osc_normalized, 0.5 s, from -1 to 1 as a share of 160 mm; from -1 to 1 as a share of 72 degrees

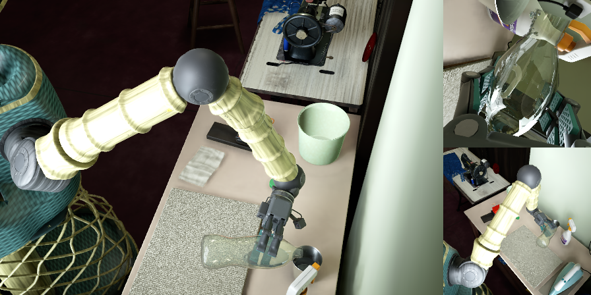R 441 -673 140, -79 -59 -15, 2 -28 96, 78. Camera 21 -1206 1351, 33 56 -76, 84 -54 -4

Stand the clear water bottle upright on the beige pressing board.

[0.024, -0.017, 0.071, 0.056, 0.103, 0.000, -0.33]
